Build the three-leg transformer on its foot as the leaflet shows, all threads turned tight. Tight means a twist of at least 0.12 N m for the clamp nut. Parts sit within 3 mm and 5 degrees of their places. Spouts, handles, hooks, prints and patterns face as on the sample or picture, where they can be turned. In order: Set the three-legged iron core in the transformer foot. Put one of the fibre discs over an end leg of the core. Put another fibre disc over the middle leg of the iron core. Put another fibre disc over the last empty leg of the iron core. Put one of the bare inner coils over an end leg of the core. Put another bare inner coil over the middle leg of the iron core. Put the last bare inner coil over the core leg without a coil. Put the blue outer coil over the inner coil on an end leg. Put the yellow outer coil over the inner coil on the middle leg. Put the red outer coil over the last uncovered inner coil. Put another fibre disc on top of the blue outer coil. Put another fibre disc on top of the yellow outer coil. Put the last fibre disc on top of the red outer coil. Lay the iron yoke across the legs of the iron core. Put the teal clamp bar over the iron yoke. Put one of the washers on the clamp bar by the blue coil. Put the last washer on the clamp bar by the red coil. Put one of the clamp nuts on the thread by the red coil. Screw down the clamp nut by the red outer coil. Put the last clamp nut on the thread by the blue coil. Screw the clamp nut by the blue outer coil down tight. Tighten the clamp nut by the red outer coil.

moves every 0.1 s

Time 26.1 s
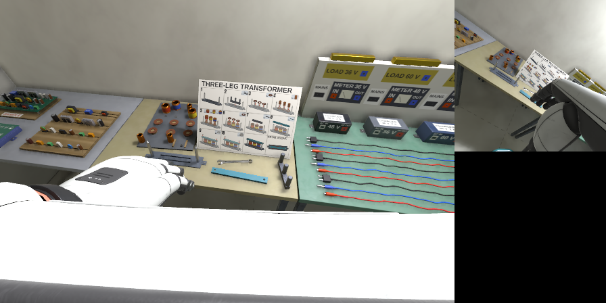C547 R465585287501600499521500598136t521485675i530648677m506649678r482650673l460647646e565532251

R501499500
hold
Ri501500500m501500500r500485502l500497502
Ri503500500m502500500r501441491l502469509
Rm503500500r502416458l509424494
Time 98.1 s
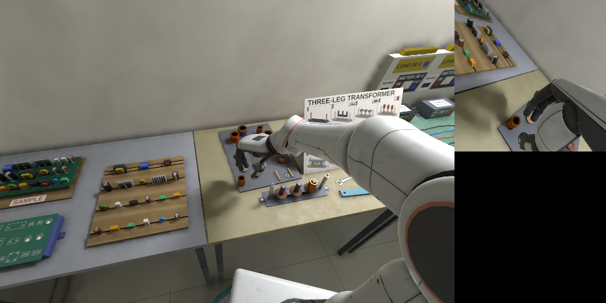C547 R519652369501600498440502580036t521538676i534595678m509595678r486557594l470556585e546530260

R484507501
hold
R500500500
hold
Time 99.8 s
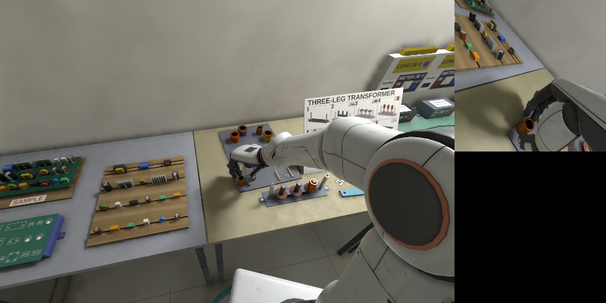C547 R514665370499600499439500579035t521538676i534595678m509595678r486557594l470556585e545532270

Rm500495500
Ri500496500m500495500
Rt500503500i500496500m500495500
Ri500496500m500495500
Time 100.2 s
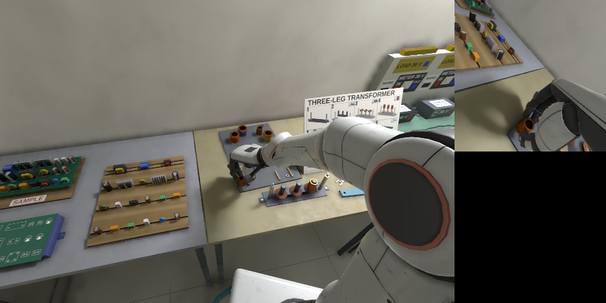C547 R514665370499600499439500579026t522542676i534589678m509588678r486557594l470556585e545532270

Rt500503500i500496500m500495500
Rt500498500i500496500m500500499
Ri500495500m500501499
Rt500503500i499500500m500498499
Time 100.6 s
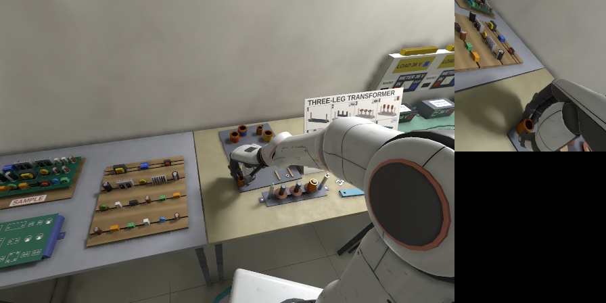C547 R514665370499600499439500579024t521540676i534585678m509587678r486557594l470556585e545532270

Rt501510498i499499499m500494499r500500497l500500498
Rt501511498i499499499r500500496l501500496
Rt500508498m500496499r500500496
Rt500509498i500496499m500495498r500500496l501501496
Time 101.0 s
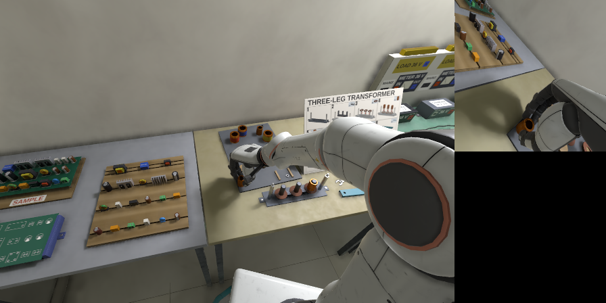C547 R514665370499600499439500579021t522543676i533586678m509585678r486557590l470556581e545532270

Rt500510498r500500496l501501496
Rm500494498r500500496
Rt500511497i499496499r500501496l500501497
R500498499i499495499m499493498r500501496l500501497
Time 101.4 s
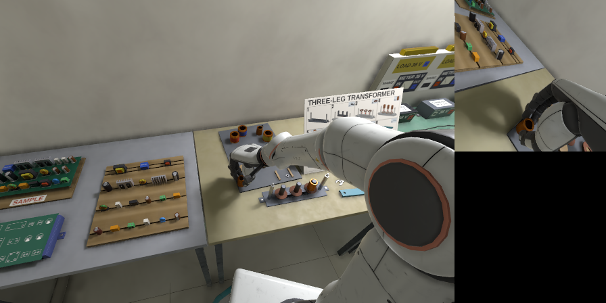C547 R514665370499600499439500579021t522543677i534585678m509585678r486557585l470557577e545532270

R502490500t500512497r499501496l500501497
R505480500m499493497r499501496l500501497
R515471501i499495498m500493497
R526469501500501500500t500513497i499494498m500492497r500502498l500501498
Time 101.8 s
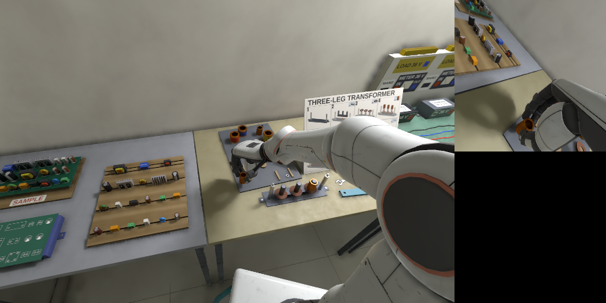C547 R517658370499600499439500579020t522543676i534585678m509585678r486558581l469559573e546531265

R539474500500502500500t500514496m500492496l500501499
R547482497500503500500r500502499
R551488495499503500500r499502499
R551491492499503499500t499514496
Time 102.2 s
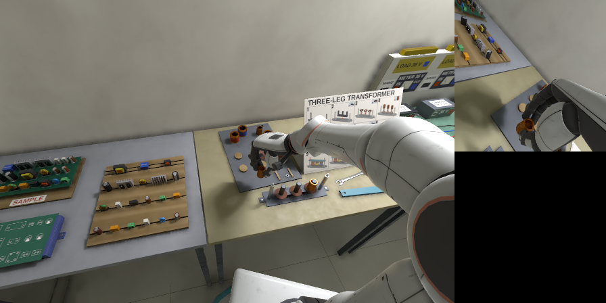C547 R535649370498600500442499582020t522544676i534585678m509585678r486561580l469560572e547530259

R550492489499503499500
R549492486499503499500
R548492484499503499500
R544493482499502499500
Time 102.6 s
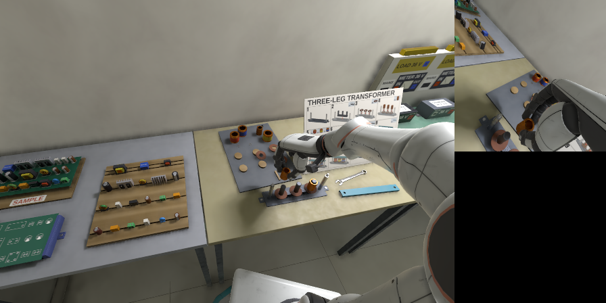C547 R556646364498600500446499584020t522544676i534585678m509585678r485561579l469560572e548530256

R534495484499502499500
R523497488
R511499494
R504500498
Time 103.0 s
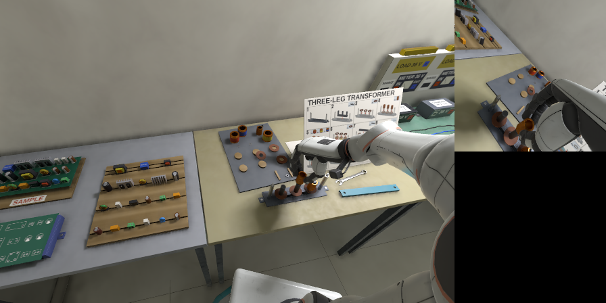C547 R566644360498600500447499585020t522544676i534585678m509585678r485561579l469560572e547530254

hold
hold
R500504500
R500509500500500499500
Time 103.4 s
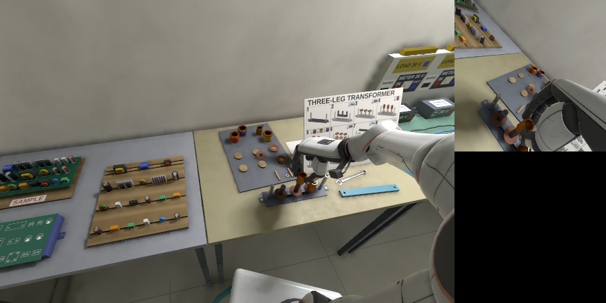C547 R566645360499600500447500585020t522544676i534585678m509585678r485561579l469560572e548530255

R500511499
R500510499
R500512499
R500515499
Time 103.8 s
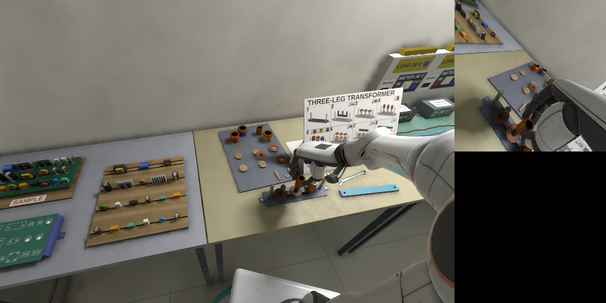C547 R566650360500600499447500585020t522544676i534585678m509585678r485561579l469560572e549530258

R500518500
R500519500
R500516499
R500509499
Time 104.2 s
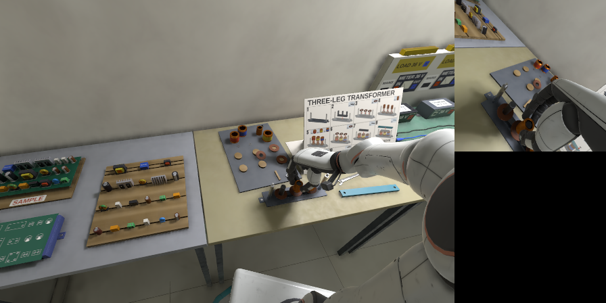C547 R566658360499600499447500585020t522544676i534585678m509585678r485561579l469560572e552530262

R500503499
R500500499
hold
hold
Rt500507498i499497499m500495498
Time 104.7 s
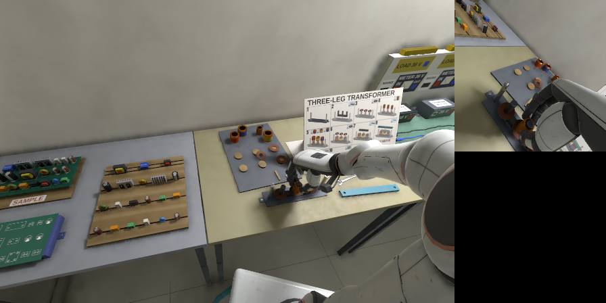C547 R566659360500600499447500585020t522544676i534585678m509585678r485561579l469560572e552530263

Rt499500500i500499500m500499500
Rt500499500i500501500m500501500
Rt500499500i500502500m500502500
Rt500499500i500503500m500503500
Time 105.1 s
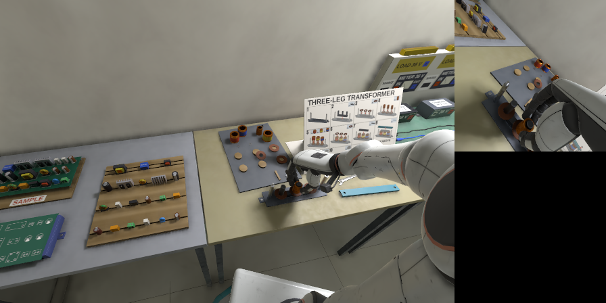C547 R566659360500600500447500585024t522541677i534586678m509586678r485561579l469560572e552530263

Rt500498500i500503500m500503500
R500500500t500495500i500507500m500508500r500498505l501497503
Rt500496500m500506500l500498504
Rt500499500r500497510l501497508
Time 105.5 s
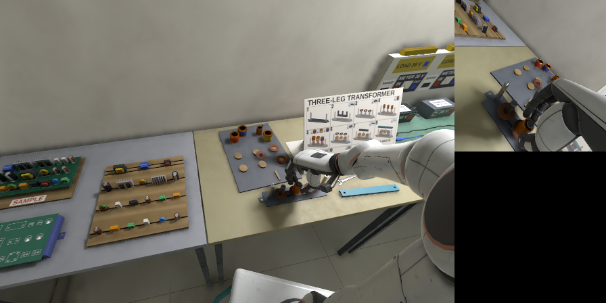C547 R566659360500600500447500585035t521537677i534593678m509593678r486559583l469557575e552531263

Rr500499506l500500505
Rr500500505l501499503
Rt500501500r500500503l501500502
Rr500499504l501500502
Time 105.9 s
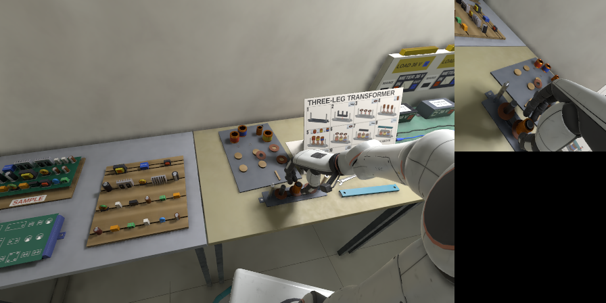C547 R566659360500600500447500585035t522538677i534594678m509594678r486558590l469556580e552531263

Rr500500503l500500502
Rr500499502l500500502
R500494499t500499500i500501500m500501500
R500484500l501500502
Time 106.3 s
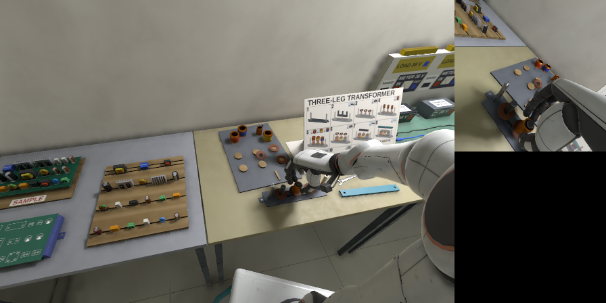C547 R566659360500600499447500585035t522538677i534594678m509594678r486557593l469556583e552530262

R497476507i500501500l501499501
R492474519500501500500l501499501
R487477532500504501500
R484483542500508501500
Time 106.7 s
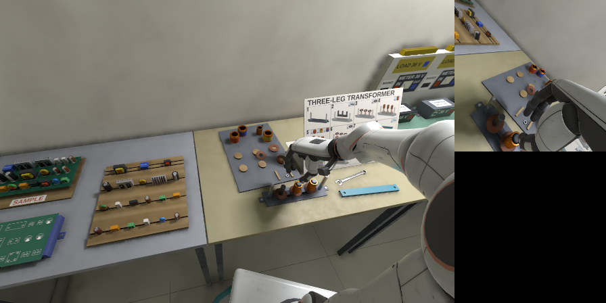C547 R563649368499600499450500586036t521538677i534595678m509595678r486557594l470555584e550530261

R482488548500511500500
R482492550501512500500
R482494550502513500500
R483496550502513500500
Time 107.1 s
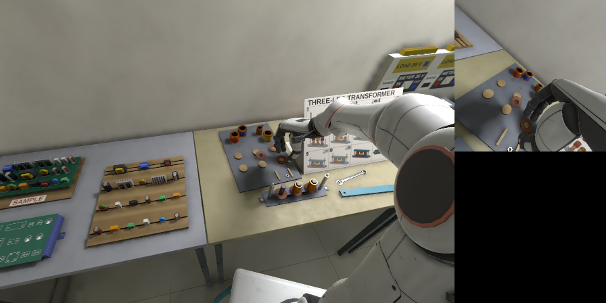C547 R556645389499600498466502594036t521538677i534595678m509595678r486557594l470555584e551532271

R483498551502513500500
R484500551502513500500
R485501551502512500500
R485502552502512500500
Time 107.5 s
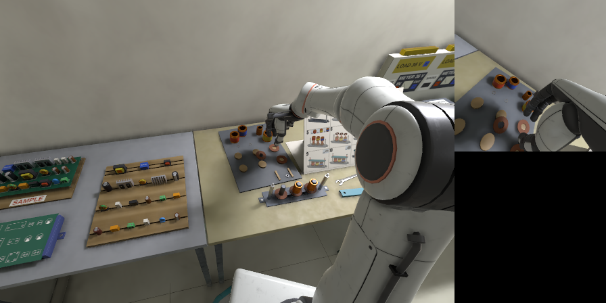C547 R549645411499600498484502599036t521538677i534595678m509595678r486557594l470555584e550537287

R486504552502513500500
R487506551502513499500
R488508550502513499500
R490511549502512499500
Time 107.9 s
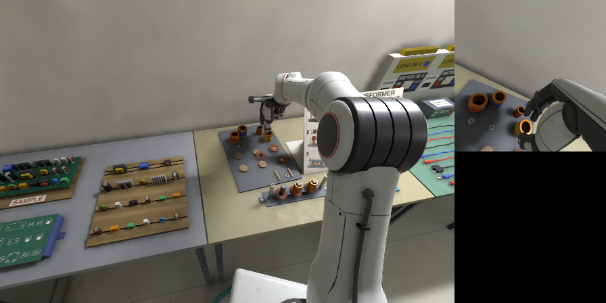C547 R543648433499600497503503600036t521538677i534595678m509595678r486557594l470555584e547547304

R492513542502510500500
R496515528502506500500
R499511514502503499500
R501505505
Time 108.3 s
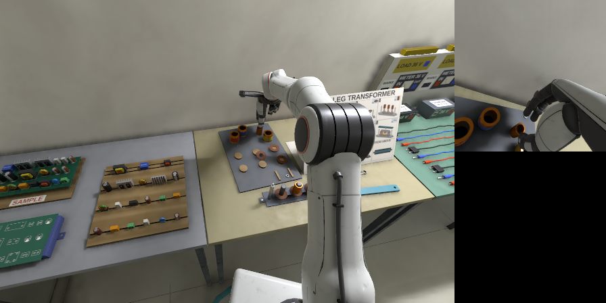C547 R540653446500600498513502599036t521538677i534595678m509595678r486557594l470555584e545557315

hold
hold
hold
hold
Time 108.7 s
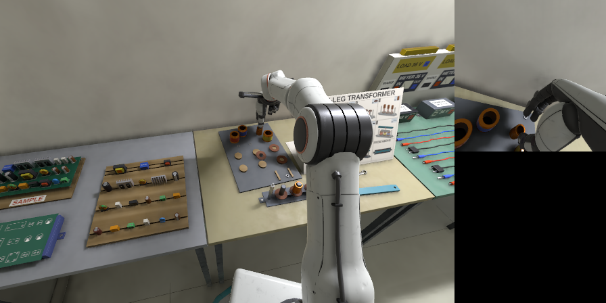C547 R540654447500600499513501599036t521538677i534595678m509595678r486557594l470555584e545557315

R501508498
R501516498
R501521498
R501519499
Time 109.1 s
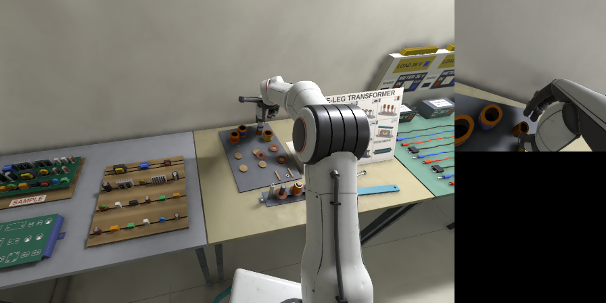C547 R540660446500600499513501599036t521538677i534595678m509595678r486557594l470555584e545558317

R500516499
R500511499
hold
R501501498
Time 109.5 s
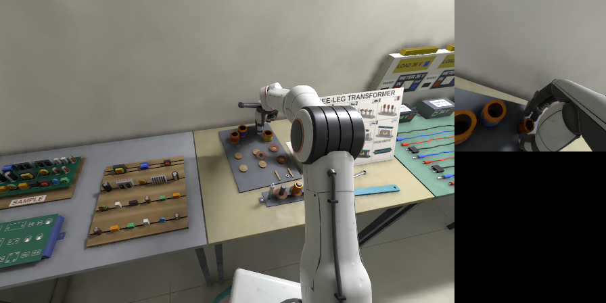C547 R540665446500600499513501599036t521538677i534595678m509595678r486557594l470555584e544560318

hold
hold
Rt500503500i500497500m500496500
Rt500505500i500495500m500494500
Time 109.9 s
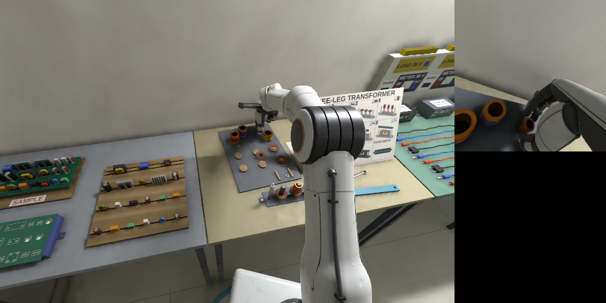C547 R540665446500600499513501599033t522539677i534594678m509593678r486557594l470555584e545560318

Rt500505500i500495500
Rt500505500i500495500m500494500
Rt500504500i500495500m500494500
Rt499500500i500495500m500494500
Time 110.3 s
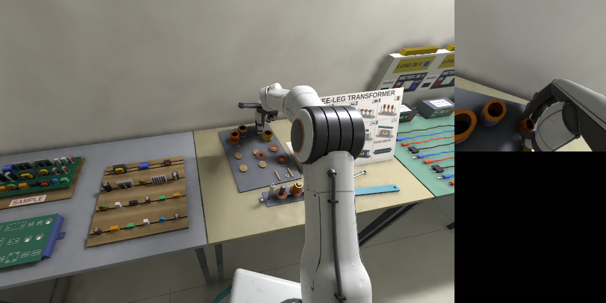C547 R540665446500600499513501599023t522543677i534587678m509587679r486557594l470555584e545560318

Ri500495500m500500499
Rt500503499i500499500m500497499
Rt501510498i499499499m500496498r500501499l500500499
Rt502515496i499497498m499493497r500500496l501500496
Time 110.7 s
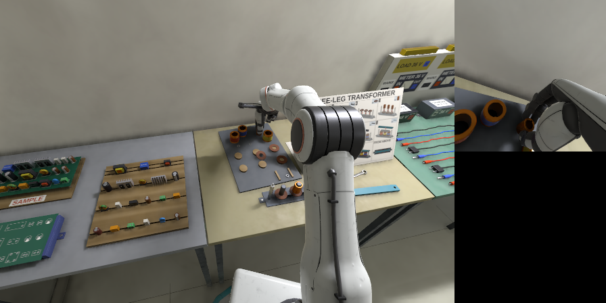C547 R540665446500600499513501599022t522543677i534586678m509586678r486557593l470555584e545560318

Rt501513497m499493498
Ri499495499r500500496l501501496
Rr500500496l501501496
Rm500494497r500501496
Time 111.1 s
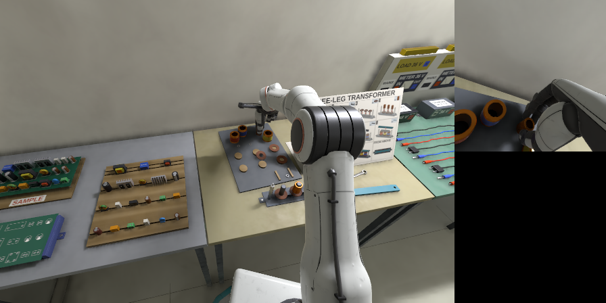C547 R540665446500600499513501599020t522544677i533586678m508585679r486557587l470556578e545560318

Rt499511497r500501496l500501497
R500497499r500501496l500501497
R500488499
R501476498501498501500r500501496l500501497
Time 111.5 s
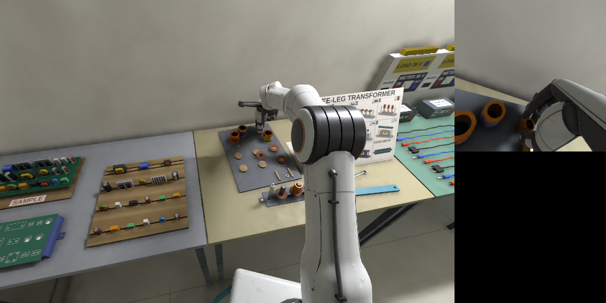C547 R540662446500600499513501599021t522544677i533586678m509586678r486558583l470557575e545559317

R502467491501495501500t500512497
R504464481500493500500r499502498l500501498
R505471466500491500500t500513496i499494498m500493497r499502498l500501499
R507480453499490500500t500515496i499493498m500492497
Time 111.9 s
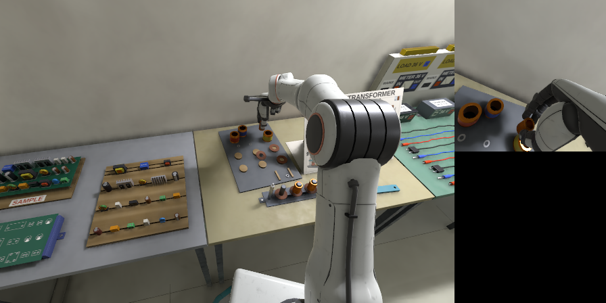C547 R542650436500600500502500600020t522544676i533586678m509586678r486560580l469559573e546550308

R508488446499490501500r500502499
R508492444499490501500t500515496
R508495444499490500500m500491497
R507496445498490500500
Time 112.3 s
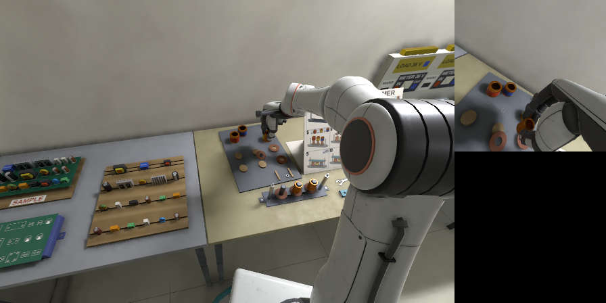C547 R545647413500600501487499599020t522544676i534586678m509586679r486561580l469559573e549538289

R508497445498490501500
R508498444498490501500
R507498444498490501500
R507497444498489500500
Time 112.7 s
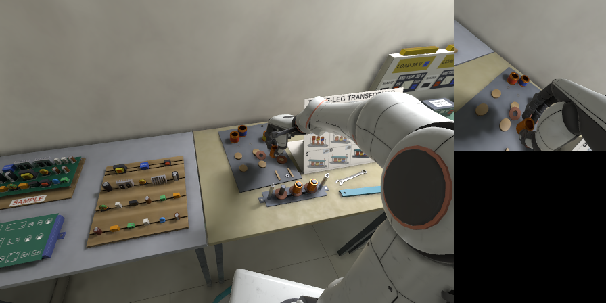C547 R547646389499600501472499596020t522544676i534586678m509586679r486561580l469559573e549532271

R507497444498489500500
R507497444498490501500
R507497445498490501500
R507497448498491500500
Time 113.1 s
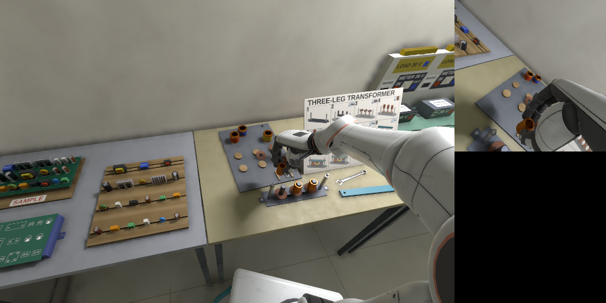C547 R550644366499600502458498591020t522544676i534586678m509586679r486561580l469559573e546530253

R505499460498495500500
R504502472
R502502486
hold
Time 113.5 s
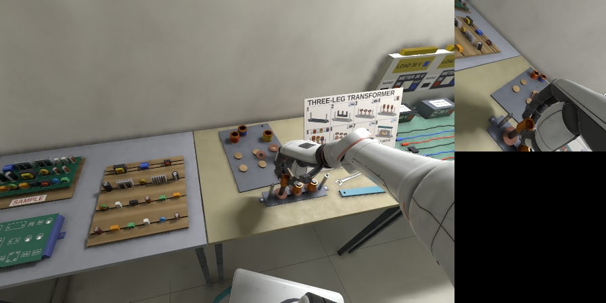C547 R552644356499600501456498590020t522544676i534586678m509586679r486561580l469559573e543530243

hold
hold
R501505499499499500500
R501510500
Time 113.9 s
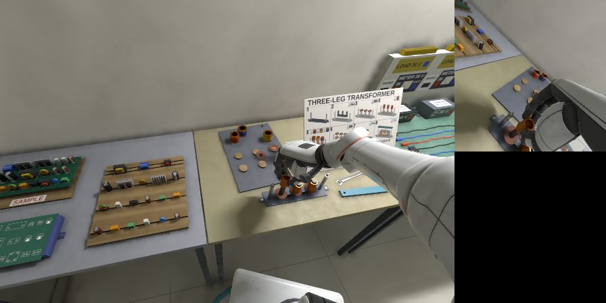C547 R552646356499600499455500589020t522544676i534586678m509586679r486561580l469559573e544530244

R501511500499500500500
R501510500
R501512499
R500515499
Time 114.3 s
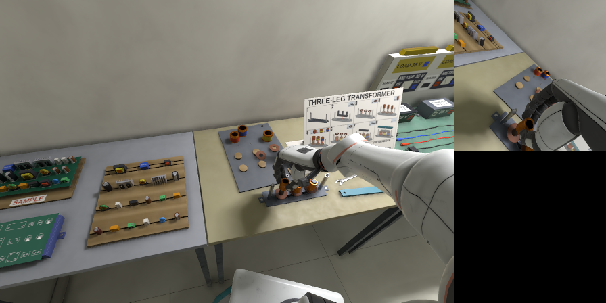C547 R552651356499600499455501589020t522544676i534586678m509586679r486561580l469559573e545530248

R500518499
R500520499
R500516499
R500509499
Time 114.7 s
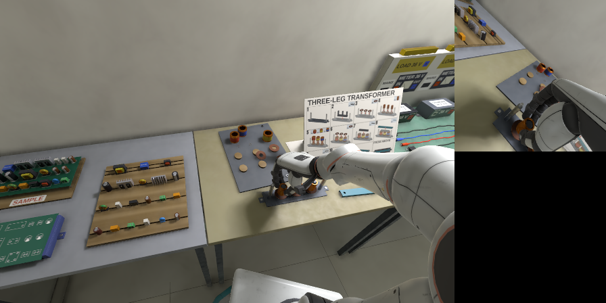C547 R552659356499600499455501589020t522544676i534586678m509586679r486561580l469559573e547530253

R500503499
hold
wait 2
Rt499508498i499497499m500496498
Rt500501500i500499500m500499500
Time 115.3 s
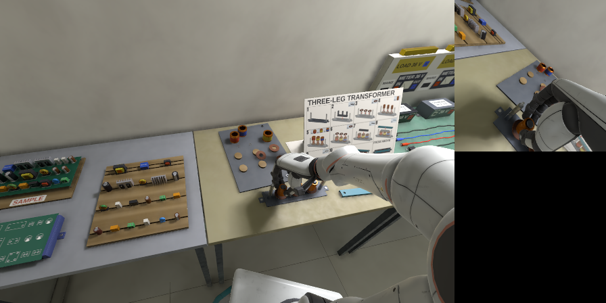C547 R552659356499600499455500589020t522544677i534586678m509586679r486561580l469559573e547530254

Rt500499500i500501500m500501500
Rt500498500i500502500m500502500
Rt500498500i500502500m500502500
Rt500498500i500503500m500503500
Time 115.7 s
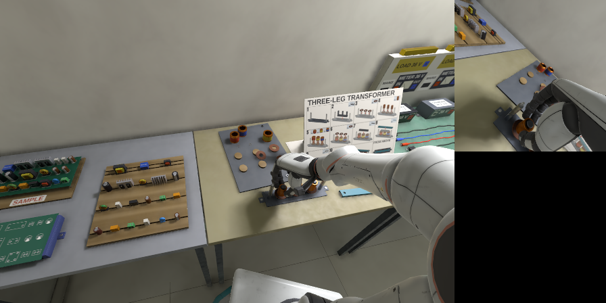C547 R552659356499600499455500589025t522541677i534588678m509588679r486561580l469559573e547530254

R501500500t500495500i500507500m500508500r500499502l501498503
Rt500496500m500506499r500497509l501496505
Rt500499500i500504500r500499507l501497508
Rr500499504l500499505
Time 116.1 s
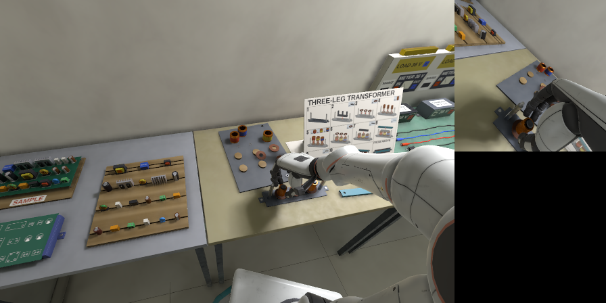C547 R552659356499600499455500589036t521537677i534594678m509595678r486558587l470556578e547530254

Rr500500503l500500503
Rl501500502
Rr500500503l501500502
Rr500500503l501500503
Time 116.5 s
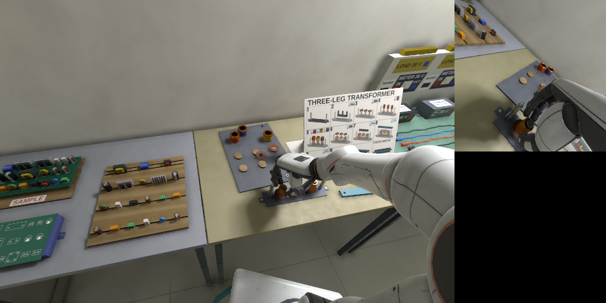C547 R552659356499600499455500589035t522539677i534594678m509595678r486558590l470555582e547530254

Rr500500503
R500494499t500495500i500505500m500505500l500500502
R500484500t500491500i500509500m500509500r500499502
R496476509500499500500
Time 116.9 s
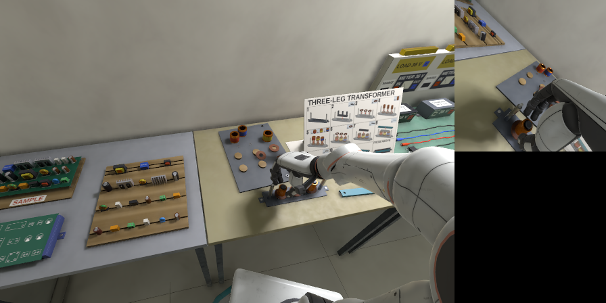C547 R552656356499600499455500589043t522534677i534599678m509599678r486558593l469555584e546530252

R490473522500498500500
R484476536500497500500
R481484544500496500500
R480490548500496500500
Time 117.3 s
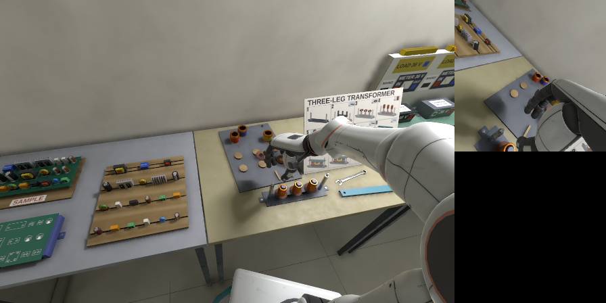C547 R546647370499600498451501587052t522530677i534603678m509603678r486557594l469555584e548530258

R480493550501496501500
R480495551502495501500
R480498551502495501500
R480500551502496501500
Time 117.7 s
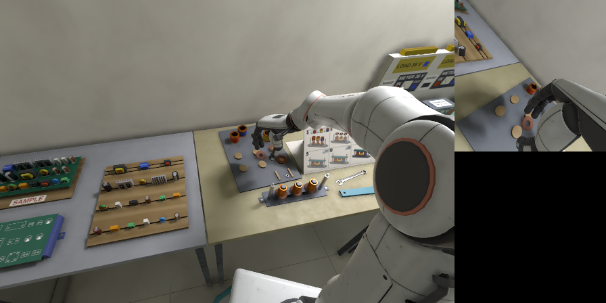C547 R537645392500600498445502584052t522530677i534603678m509604678r486557594l469555584e549533277

R481501552502496501500
R482502551502495500500
R482503551502495500500
R483504551502496501500
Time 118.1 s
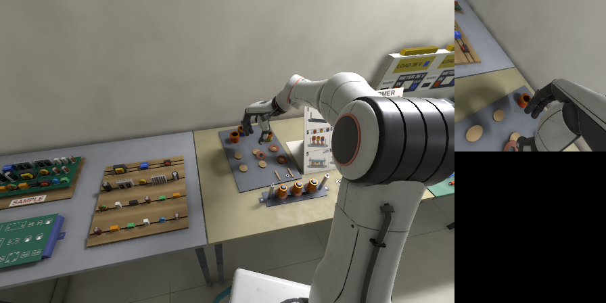C547 R528646414500600497439502579052t522530677i534603678m509604678r486557594l469555584e549542297

R483505552502496501500
R484507551502496501500
R485509550502496501500
R489511543502497501500
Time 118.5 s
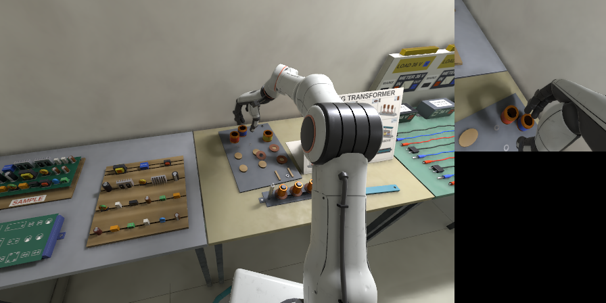C547 R521650437500600497434502575052t522530677i534603678m509604678r486557594l469555584e547558317

R493512529502498501500
R496509516503499501500
R498504506
hold
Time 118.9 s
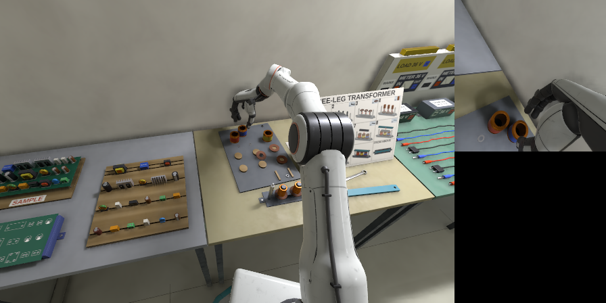C547 R518654445499600498433501574052t522530677i534603678m509604678r486557594l469555584e546567324

hold
hold
hold
R501507499
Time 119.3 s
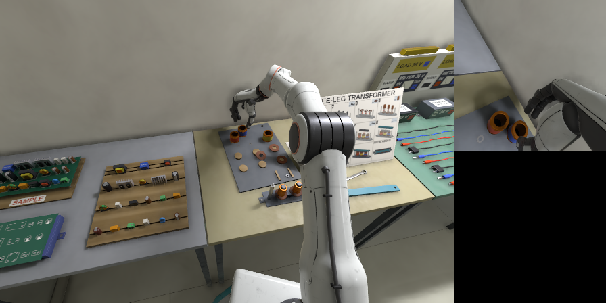C547 R518654445499600499433500574052t522530677i534603678m509604678r486557594l469555584e546567324

R502515499
R502521499
R501519499
R500515499
